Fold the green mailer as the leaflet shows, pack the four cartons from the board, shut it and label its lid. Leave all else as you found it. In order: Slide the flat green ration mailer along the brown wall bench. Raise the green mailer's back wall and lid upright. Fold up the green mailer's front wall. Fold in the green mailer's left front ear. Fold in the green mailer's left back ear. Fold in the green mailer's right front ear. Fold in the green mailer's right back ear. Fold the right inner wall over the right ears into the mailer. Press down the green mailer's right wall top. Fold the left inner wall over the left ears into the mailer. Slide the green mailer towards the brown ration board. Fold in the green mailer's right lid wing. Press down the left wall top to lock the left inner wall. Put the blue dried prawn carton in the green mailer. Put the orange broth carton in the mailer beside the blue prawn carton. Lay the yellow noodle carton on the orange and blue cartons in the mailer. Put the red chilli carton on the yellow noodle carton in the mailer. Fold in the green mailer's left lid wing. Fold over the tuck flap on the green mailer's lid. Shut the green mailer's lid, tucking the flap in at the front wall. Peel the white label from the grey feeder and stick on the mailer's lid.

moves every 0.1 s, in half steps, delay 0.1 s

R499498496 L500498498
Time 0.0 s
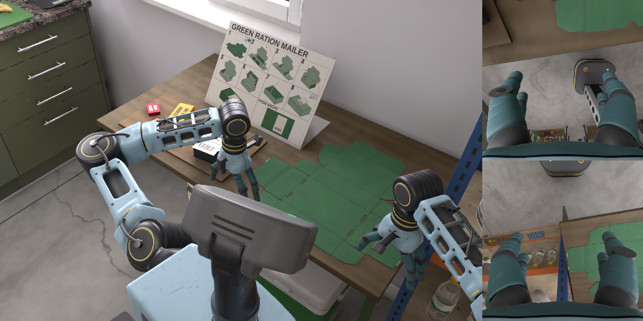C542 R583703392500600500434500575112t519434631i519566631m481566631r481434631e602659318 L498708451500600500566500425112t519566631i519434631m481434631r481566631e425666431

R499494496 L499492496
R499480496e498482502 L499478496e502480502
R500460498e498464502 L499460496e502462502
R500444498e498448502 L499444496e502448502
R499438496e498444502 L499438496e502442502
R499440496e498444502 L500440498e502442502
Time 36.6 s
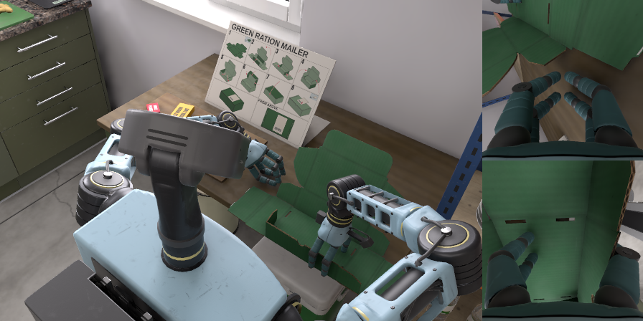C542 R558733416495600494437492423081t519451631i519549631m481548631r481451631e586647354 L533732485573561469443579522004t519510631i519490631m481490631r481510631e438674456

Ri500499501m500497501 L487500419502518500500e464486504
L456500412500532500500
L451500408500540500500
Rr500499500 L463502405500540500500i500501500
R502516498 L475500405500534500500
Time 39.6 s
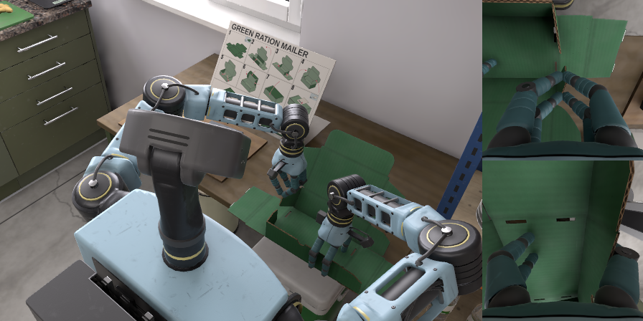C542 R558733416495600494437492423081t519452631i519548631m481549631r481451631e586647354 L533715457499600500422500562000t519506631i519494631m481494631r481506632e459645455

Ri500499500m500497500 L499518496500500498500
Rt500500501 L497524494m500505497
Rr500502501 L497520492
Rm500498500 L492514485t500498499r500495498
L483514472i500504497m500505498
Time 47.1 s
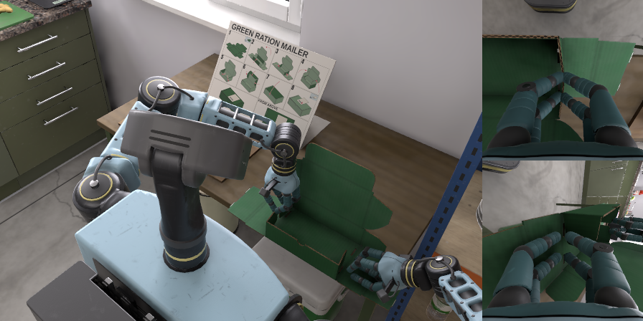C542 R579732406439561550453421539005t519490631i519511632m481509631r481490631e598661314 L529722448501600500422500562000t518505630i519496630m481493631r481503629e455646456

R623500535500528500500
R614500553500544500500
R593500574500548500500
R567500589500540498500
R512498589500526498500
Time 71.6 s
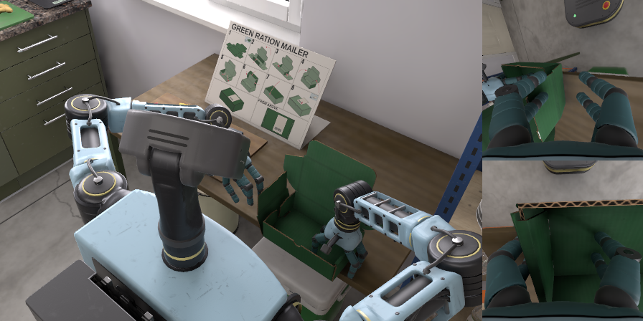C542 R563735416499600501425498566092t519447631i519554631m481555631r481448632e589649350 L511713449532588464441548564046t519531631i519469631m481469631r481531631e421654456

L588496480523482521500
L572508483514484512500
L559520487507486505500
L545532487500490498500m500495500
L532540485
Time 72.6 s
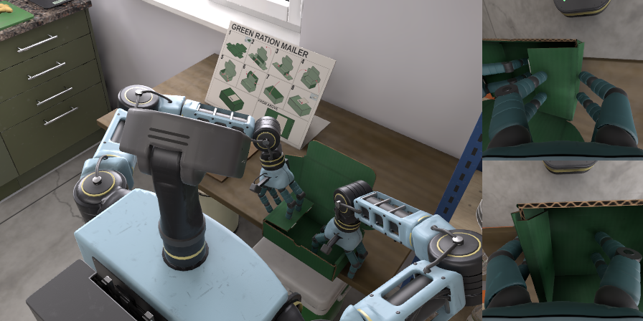C542 R563735416499600501425498566092t519447631i519555631m481555631r481448632e588649350 L530721444523595480428530562045t519531631i519470631m481466631r481531631e444653458

Lm500502500
hold
L502502500
L502504498507500509500m500502500
L504512497520500523500i500499501
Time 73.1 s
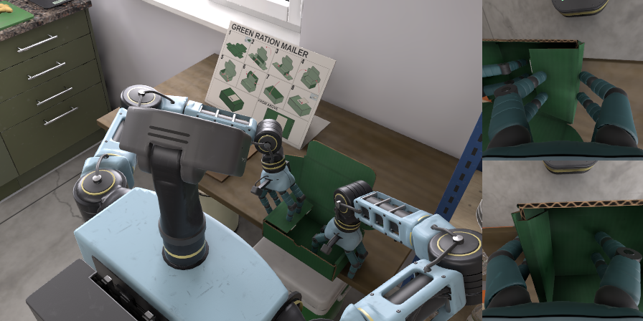C542 R563735416499600501425498566092t519447631i519555631m481555631r481448632e588648350 L531721444522596480427530562046t519531631i519469631m481468631r481531631e444653458

L505516495532500535500t500499499i500501500r500499500
L505520495537500541500m500503500
L505520495539500540500t500497500i500503500m500503500r500497500
L504522497536500539500t500494499i500508499m500507499r500491498
L502522498532500533500t500490498i500514497m500514497r500485496
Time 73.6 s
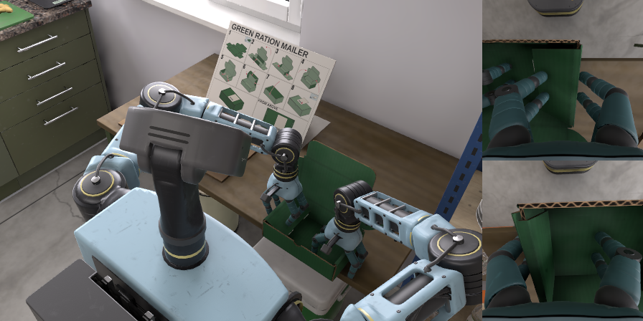C542 R563735416499600501425498566092t519447631i519555631m481555631r481448632e588648350 L531725444498600501424498565042t519529631i519471631m481471631r481530631e461649454

L500522500529500530500t500495499i500506499m500506499r500492499
L498522500524500525500i500504499r500494499
L498522500520500521500t500497500i500503500m500503500r500494500
L496520503t500493499i500507499m500507499r500489498
L495516505t500491499i500507499m500507499r500488498
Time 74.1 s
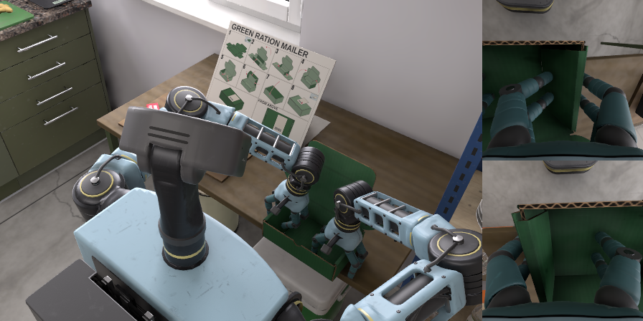C542 R563735416499600501425498566092t519447631i519555631m481555631r481448632e588648351 L530728444479596518427472562028t519524630i519480629m481479629r481524630e472649449

L493512505500500500500t500491498i500507498m500507498r500486496
Lt500490498i500508498m500508498r500485496
L496508503498500498500t500491498i500510498m500510498r500486496
L496508503t500491498i500511497m500511497r500485496
L494510503498500498500t500491497i500513496m500513496r500484495
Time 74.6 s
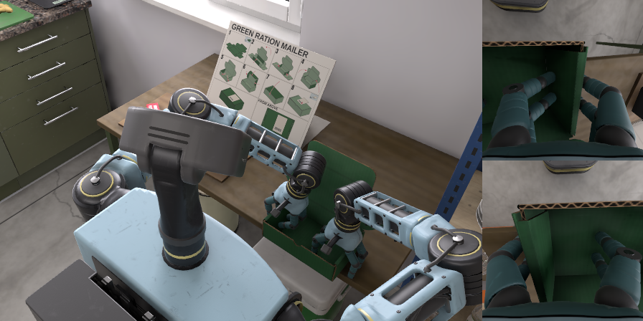C542 R563735416499600501425498566092t519447631i519555631m481555631r481448632e588648351 L529729445478596519427471562020t519519630i519483629m481482629r481519630e471649450

L495510505t500490497i500514495m500514495r500483494
L495510505498500498500t500489496i500516494m500515494r500482493
L495510505495500497500t500489496i500517493m500517493r500481492
L495512505493500495500
L493512505493500495500t500488495i500519492m500519492r500480491
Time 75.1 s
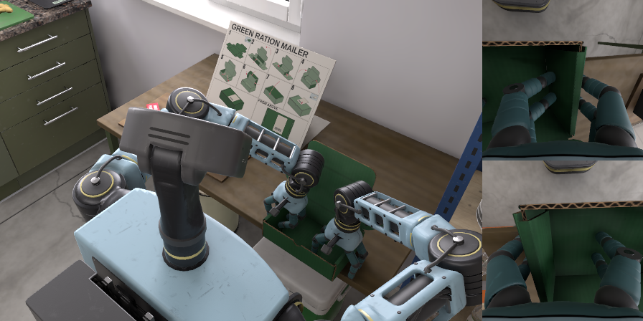C542 R563735416499600501425499566093t519447631i519555631m481555631r481449632e588648351 L529729445480596517426474562019t519518629i519483629m481483629r481518629e470649451

L494510503495500495500t500487495i500520492m500520491r500479491
Li500521491m500521491r500478491
L496510503498500498500t500487495i500522490m500522490r500478490
Lt500486495i500523490m500523489r500477490
Lt500486495i500524489m500524489r500476489
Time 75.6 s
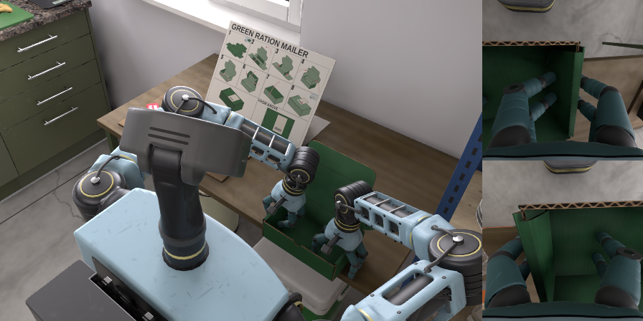C542 R563735416499600501425499566093t519447631i519555631m481555631r481449632e588648351 L529729445483597515426478563016t519516628i519484629m481484629r481516629e468649452

Lt500485494i500524488m500524488r500475488
Li500519490m500519490
L502506498501500504500t500486495i500518491m500518491r500476489
L503502495507500509500
L503500495512500514500r500477489
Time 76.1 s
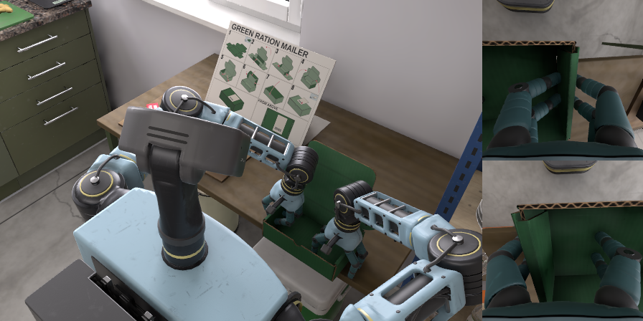C542 R563735416499600501425498566092t519446631i519555631m481555631r481448632e588648350 L528730446482597515426476563004t519511627i519491627m481491627r481511627e468649451

L503496495515500518500i500519490m500519490r500477488
R500502498499500496500 L503496495513500516500
R498480498501498494500 L503496495503500506500
R493450497505496491500 L502496498495500495500
R491410491508498489500t500499500i500501500m500500501r500498499 L498496498490500487500
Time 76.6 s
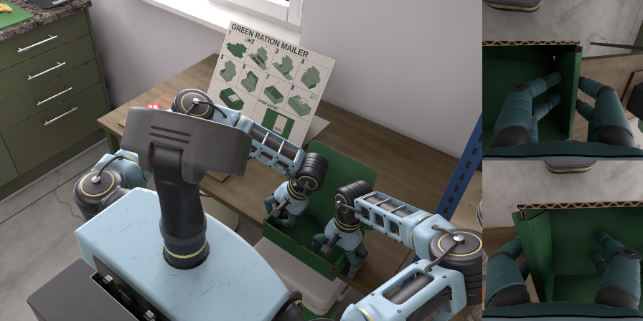C542 R564734416500600502424499566092t519446631i519554631m481554631r481447632e589646350 L529729446474594522428466561004t519512628i519491627m481491627r481511628e473649449

R489390483515494490500t500510500i500489500m500489500r500509500 L494500499488500486500
R495396481519484495500t500511500m500488500r500511500 L496502499490500489500
R501418482525468504500t500511500i500489500r500511500 L495504507493502493500
R508446487533452515500t500511500i500489500m500489500r500511500 L496504523497506496500
R512468488538440520500t500506500i500494500m500495500r500505500 L490502550500512498500
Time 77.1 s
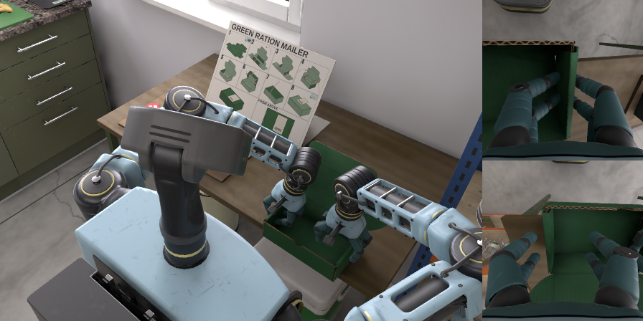C542 R563715414502599515417493556071t519457631i519544631m481543631r481457631e593638337 L528729446481597516426476563004t519511628i519491628m481491628r481511628e468649452

R515480492540432524500t500505500i500491500m500491500r500508500 L483502586500518500500
R516484498542430522500t500503500i500497500m500497500r500503500 L476504615500524500500i500520488m500521488
R518486509547432515500t500504500i500496500m500496500r500505500 L471504636500528500500
R524490523552436508500t500508498i500489498m500489498r500511498 L469502638500528500500
R530494536556440497500t500502500i500498500m500498500r500502500 L472502630502526502500
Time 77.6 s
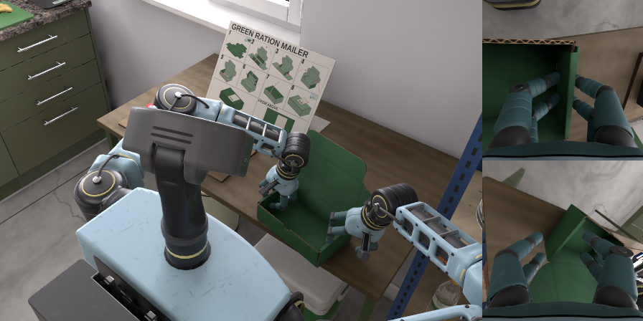C542 R565710414475589537405470507055t519465631i519536631m481536631r481464631e598648320 L525729465485597517436477573004t519511628i519491628m481490628r481510628e460650455

R536498549561446490500 L475502609502522502500
R540500559566450484500 L482502580502516500500
R545502566568452481500i500502500r500498500 L486502551502510500500
R549504569566456482500 L492502524
R558504572556462483500 L497506507505500503500e515498496
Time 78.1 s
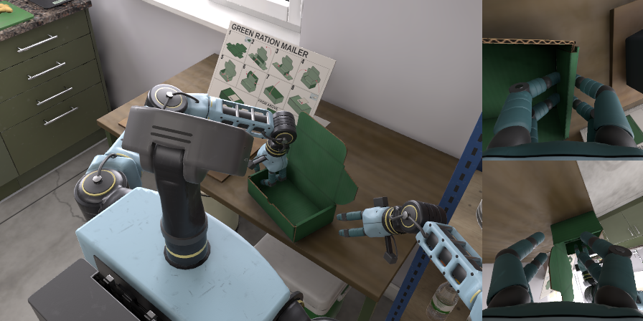C542 R573710426461570560410484460052t519466631i519534631m481534631r481466631e598659318 L521729484487597520446476581004t519511628i519491628m481490628r481510628e457651456

R575502575541474488500 L500512498514500510500
R568502582525486492500 L500514498518500513500
R533500596 L500514498516500510500
R498502591
R484500565 Lt500486493i500518490m500519489
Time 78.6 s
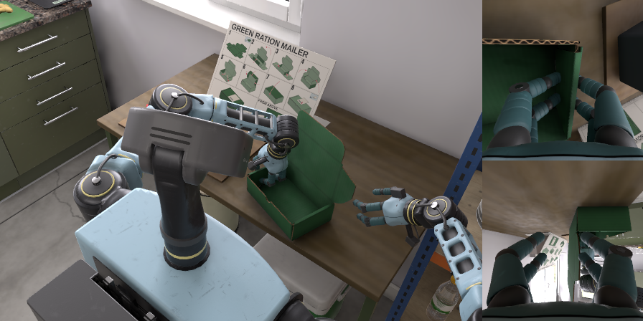C542 R584710442455557568417500444052t519466631i519534631m481534631r481466631e595667332 L521730484482594528448467579004t519512628i519492627m481491627r481511628e461650455

hold
hold
hold
hold
hold
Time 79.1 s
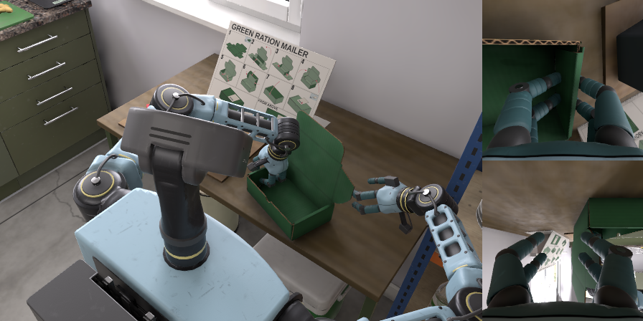C542 R582710448455557569417501445052t519466631i519534631m481534631r481466631e594667336 L521730484482594529448466578004t519512628i519492627m481491627r481511628e461650455

R496500503
R494500503 Lt500485493i500518491m500519491r500477487
hold
hold
hold
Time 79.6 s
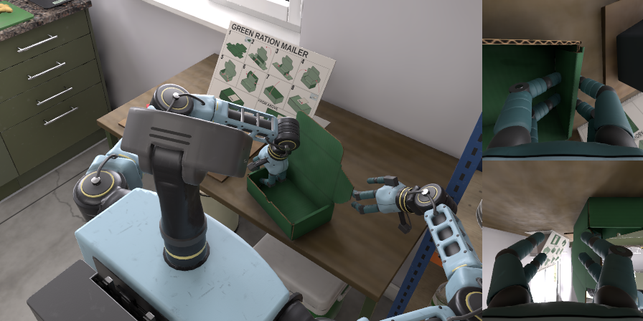C542 R582710448455557569417501445052t519466631i519534631m481534631r481466631e594667336 L521730484482594529448466578004t519512628i519492627m481491627r481511628e461650455

hold
R483502482495502507500 L500512498
R470504466490504514500e509490470 L502512498
R457502460492504513500
R452500467m500502499
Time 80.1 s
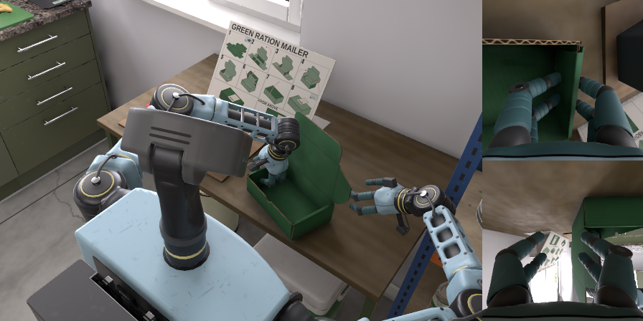C542 R579710445454558568416496446052t519466631i519534631m481533631r481466631e595666332 L521730484482594529448466578004t519512628i519492627m481491627r481511628e461650455

R448498480 L502512498
R446496492
R446496506m500504500
R448498516m500506501
R454500528m500508501 Lt500484492i500516492m500518491
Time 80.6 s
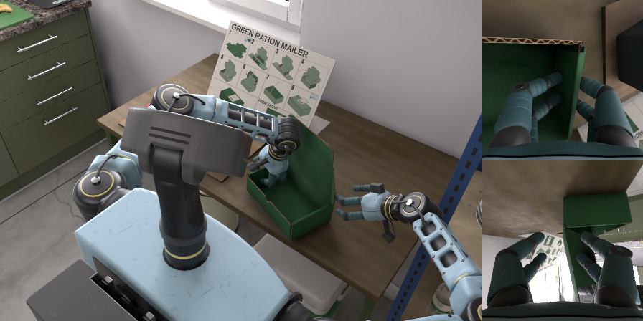C542 R569710442453557567416493447052t519466631i519534631m481530630r481466631e596664330 L521730484482594529448466578004t519512629i519492627m481491627r481511628e461650455

R459500537
R469500545m500509502 Lt500485493i500519489m500520489
R475500548t500501500m500503501r500501500
R482500539t500504499i500494499m500492500r500506499
R486500527500500498500t500509498i500486498m500483498r500514498
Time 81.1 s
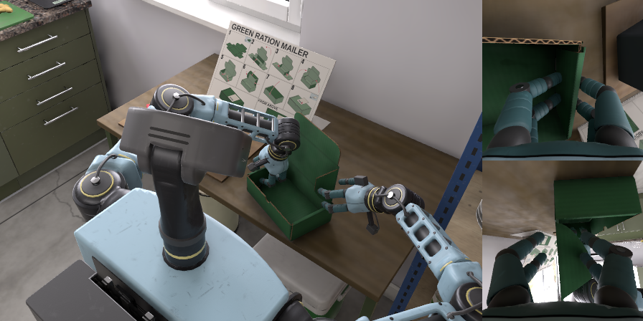C542 R562710450452557567416493446051t519467631i519534631m481536631r481466631e594664339 L521730484482594529448466578004t519512629i519492627m481491627r481511628e461650454

R488500516t500512497i500482496m500479496r500518496
R492502513501502496500t500504499i500493499m500491498r500507499
R494502511t500504500i500495500m500492499r500505500
R494502511t500504500i500497500m500494499r500504500
R494502511502500498500t500504500i500498500m500495500r500503500
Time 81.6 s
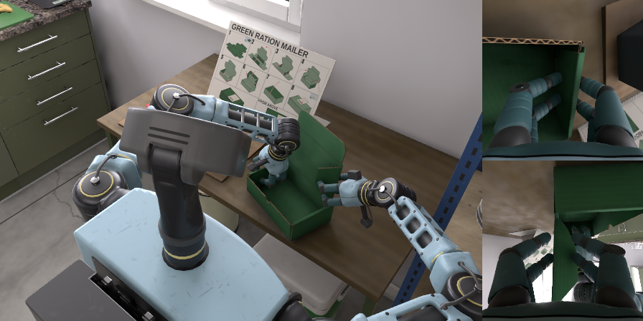C542 R560709453454557567416495447028t519476630i519520629m481521629r481479629e593664341 L521730484482594529448466578004t519512629i519492627m481491627r481511628e461650454

R494502511502500498500t500504500i500497500m500494500r500504500
R494502511502500498500t500504500i500495499m500493499r500506499
R496500511502500498500t500505500i500494499m500492499r500507499
R496500511501500496500t500506499i500492498m500491498r500509498
R496500511t500506498i500492498m500490497r500510497
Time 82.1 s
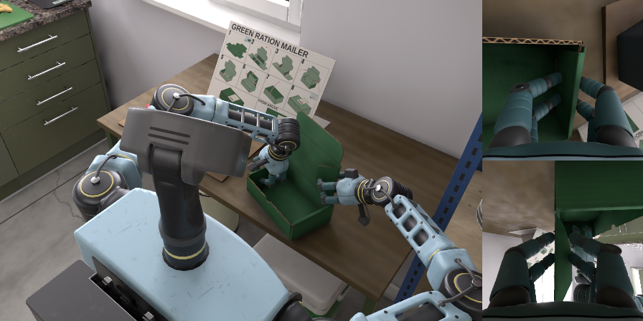C542 R559710454454557568416497447015t519483629i519514628m481515629r481484629e592664343 L521730484482594529448466578004t519513629i519492627m481491627r481511628e461650454

R495500509t500507499i500492498m500489497r500511497
R495502509502500498500t500506499i500492498m500489496r500511497
R495502509502500498500t500506499i500493498m500488496r500510497
R495502509502500498500t500507498i500492498m500487495r500510497
Ri500491497m500485494r500511496 L502512498
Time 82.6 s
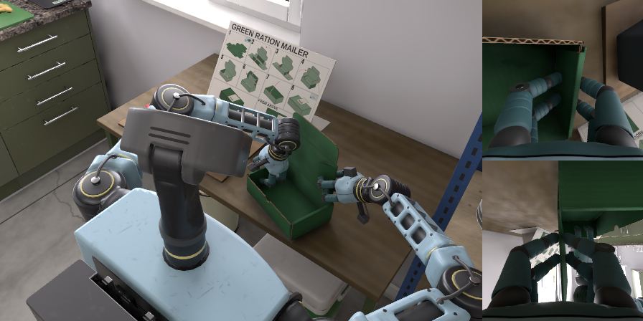C542 R559709456456557569415499447001t519489628i519506627m481510628r481490628e592663344 L521730484482594529448466578004t519513629i519493627m481492627r481511628e461650454

Rt500507497i500490495m500484493r500512495
Rt500508497i500489494m500484492r500514494
R495504505t500506498i500491496m500487494r500511496
R495504495t500502499i500497499m500496498r500504499
R499504480t500499500i500501500m500501500r500499500
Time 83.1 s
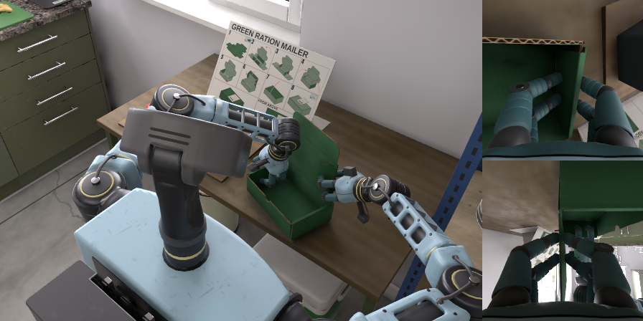C542 R559709456456557569415500447000t519490629i519506627m481509629r481490628e592663343 L521730484481594529448466578004t519513629i519493627m481492627r481512628e461650454

R515502451t500497500i500504500m500503500r500497500 L501510496498502500500
R532500422t500496500i500506500m500505500r500495500 L503506495t500488495i500514493m500515493r500481491
R549500397t500489501i500514503m500513501r500488501 L501502496t500496499i500505498m500505498r500493498
R550500395t500489501i500514503m500514501r500487501 L501498496498502500500t500501500i500499500m500499500r500501500
R537498423t500491502i500512503m500510502r500488502 L502488498482502491500t500503500i500497500m500497500r500503500
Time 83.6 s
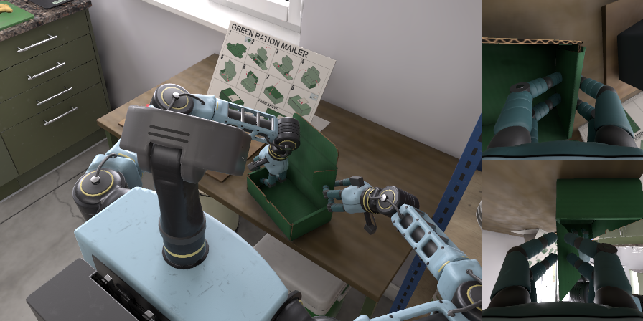C542 R564710444456557569415500447018t519481630i519514629m481518630r481481630e597663329 L521729484482594528449466579005t519514629i519492627m481491627r481513629e461650455

Ri500508502m500505501r500495501 L500476500464500479500t500500499i500500499m500499500r500500499
R503498483i500505501r500499501 L494454503453500471500t500501500i500499500m500498500r500501500
L490438504455500469500t500506501i500493501m500494501r500505501
Rr500501500 L487432506471500472500t500515502i500479503m500482503r500515502
L485440510490500475500t500515502i500479503m500482503r500516502
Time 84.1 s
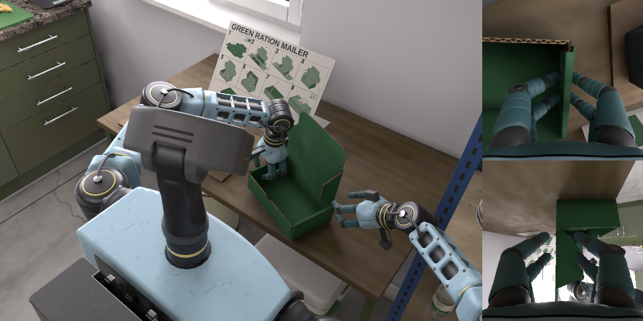C542 R568710436456557569415499447034t519474631i519525631m481525631r481474631e598663323 L521723483497600505446494584015t519518629i519487628m481486628r481517629e451649457

L478460528m500485502
L470480543i500492501m500491501r500507500
L474494539t500502500r500504500
R500500500
L493500507t500501500
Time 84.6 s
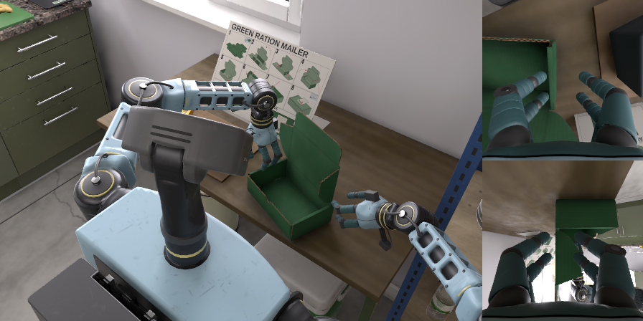C542 R568710436456557569415499447035t519474631i519525631m481525631r481474631e598663323 L517716490506600503446500584047t519531631i519469631m481469631r481531631e444648458

hold
hold
hold
hold
hold
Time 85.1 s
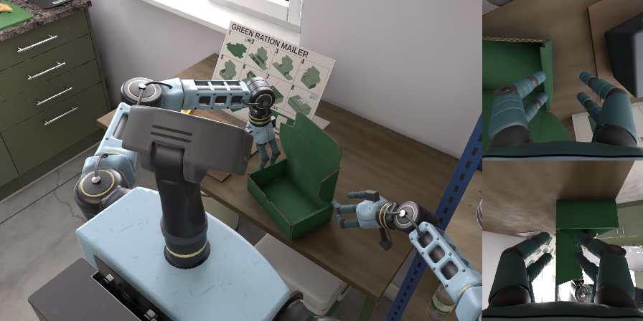C542 R568710436456557569415499447035t519474631i519525631m481525631r481474631e598663323 L517716490505600503446500584047t519532631i519468631m481468631r481532631e444648458

R499498494 L495500497
hold
hold
hold
hold
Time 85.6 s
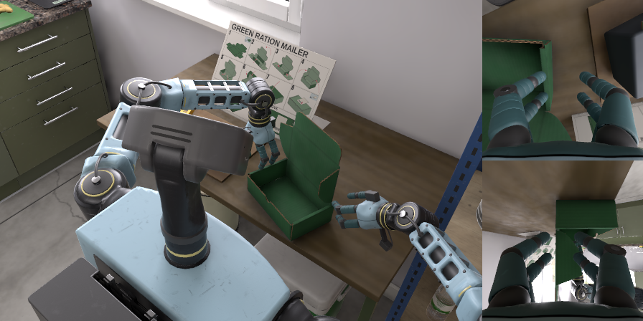C542 R568710436456557569415499447035t519474631i519525631m481525631r481474631e598663323 L516716490505600503446500584047t519532631i519468631m481468631r481532631e444648458

R499496454488494488500t500505500i500495500m500495500r500505500 L500506502500504498500
R498494407474488478500 L501514504502506498500
R496490373465484469500t500505500 L501520504
R496488359461482468500t500503499i500497499m500497499r500503499e499444431 L500522500e510510500
R498490357458480466500t500507498i500490497m500490497r500510497 L500528500i500499501
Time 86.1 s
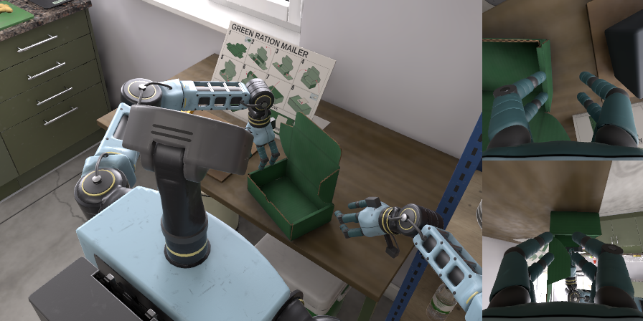C542 R568709422460571558419502442025t519479631i519521631m481521631r481479631e599655313 L517718491507600503448500586048t519532631i519468630m481468631r481532631e444649458

R498490359456480466500t500502499i500497499m500497499r500503499 L498534500
R496492361456480466500t500504499i500493498m500493498r500507498
R496492361456480466500t500497502i500504502m500504502r500497502 L496524503
R496492361456480464500t500497501 L497502505i500497503
R496492369458482466500 L492478503504504501500t500506500i500490503m500493500r500506500
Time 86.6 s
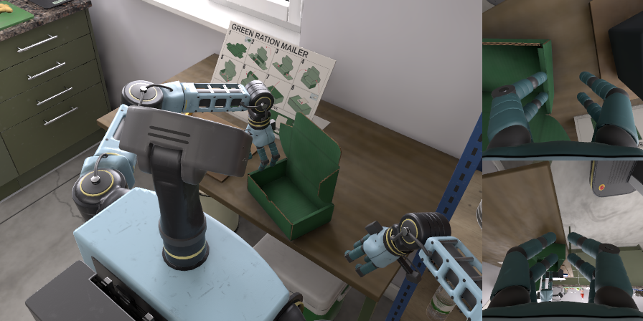C542 R568707392474591531428503431017t519482631i519516630m481516630r481484630e597649299 L517719490507600502448502586046t519532631i519470629m481468631r481532631e445650458

R495494406468486477500 L472456504505520503500t500511500i500483503m500486500r500511500
R496494446482492487500 L448442502505540503500i500482501m500489500
R496496474r500499500 L415444503503560504500i500492500
L395458504501576504500i500500499m500498500
L382472506501586506500i500504499
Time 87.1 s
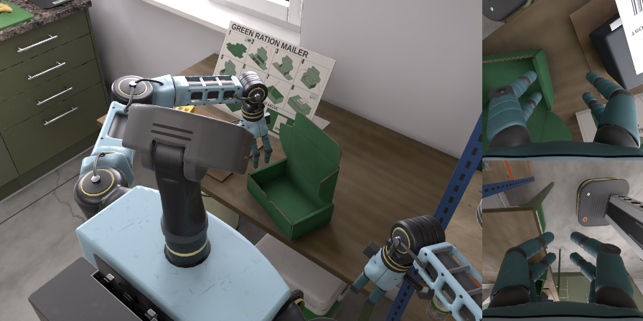C542 R569707377485598515433501426023t519480631i519519631m481519631r481481631e595649294 L508711491506600503469499595073t519542631i519453632m481457631r481542631e433646458

L378478509501592506500
L376480507499594506500
L376480507499594506500
L375480505499594506500
L384480506501588506500
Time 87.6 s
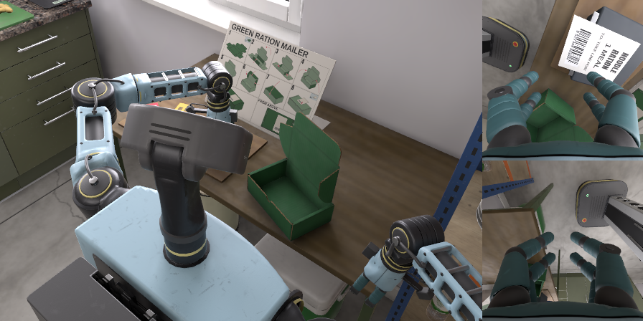C542 R569707377485598514433500425023t519480631i519519631m481519631r481480631e595649294 L484706493503600500533499595069t519543631i519457631m481457631r481543631e413647454

L415486503501564506500
hold
hold
L496498499
hold
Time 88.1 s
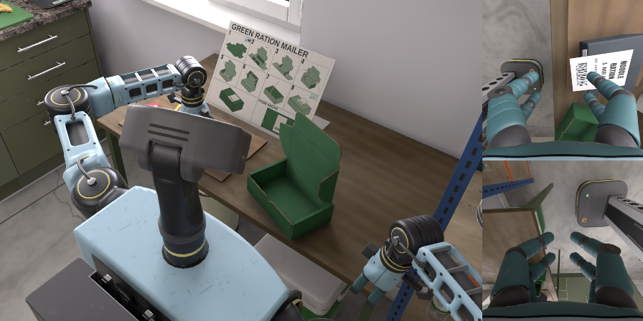C542 R569707377485598514433500425023t519480631i519519631m481519631r481480631e595649294 L470704494500600500563500578069t519543631i519457631m481457631r481543631e407649450

hold
B501503498
B503511493
B505522486
B508533479
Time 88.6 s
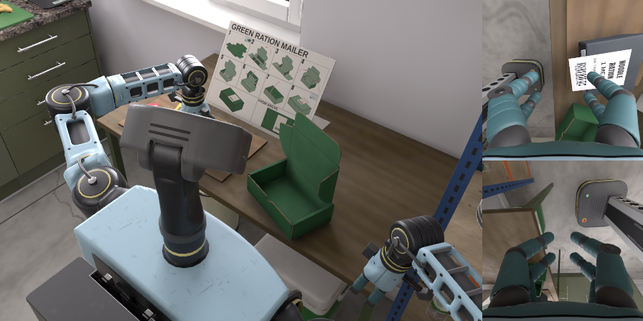C542 R568707377485598515432501426023t519480631i519519631m481519631r481480631e591649296 L471703495500600500564500577069t519543631i519457631m481457631r481543631e406648456

B511543474
B514551469
B516556465
B517559462
B517560461
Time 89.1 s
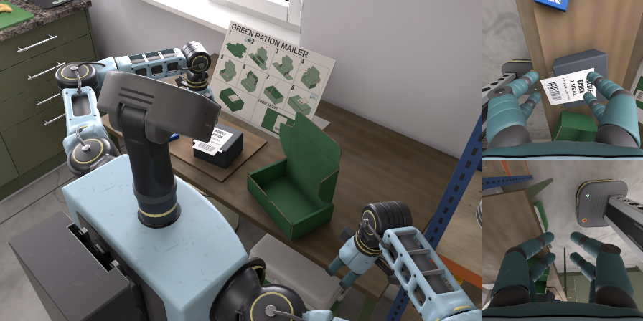C542 R556707389487598516425500434023t519480631i519519631m481519631r481480631e570649306 L473704518500600500572500569069t519543631i519457631m481457631r481543631e405648487

B517559462
B515556465
B513551469
B511543473
B509533479
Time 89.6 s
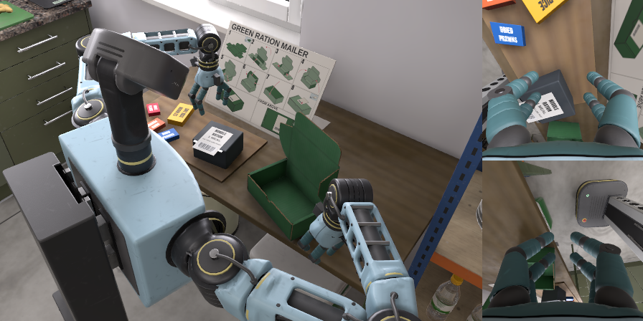C542 R544707404489598517417500445023t519480631i519519631m481519631r481480631e548649318 L479704543500600500581500559069t519543631i519457631m481457631r481543631e407648519

B506522486
B503510493
hold
hold
hold
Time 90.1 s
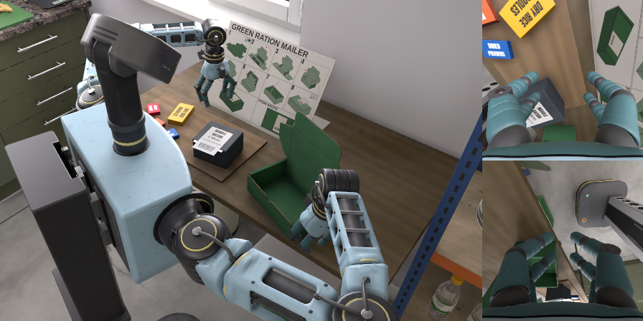C542 R542707408489598518415500448023t519480631i519519631m481519631r481480631e544649321 L482704548500600500583500556069t519543631i519457631m481457631r481543631e409648526

hold
hold
hold
hold
hold
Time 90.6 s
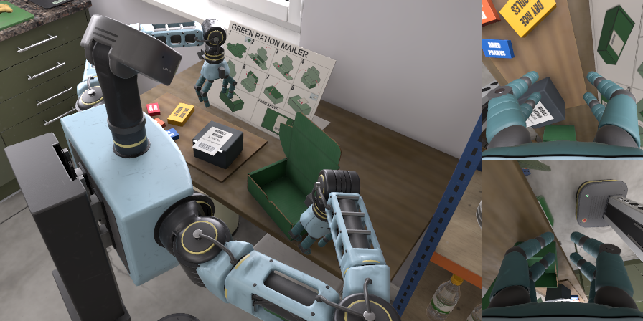C542 R542707408490598518415500448023t519480631i519519631m481519631r481480631e544649321 L482704548500600500583500556069t519543631i519457631m481457631r481543631e409649526

Re500510502 L455510483t500506500i500494500m500495500r500506500e454520491
L410522470500502500500
L374532457500504500500i500495500
L361534451
L358536449
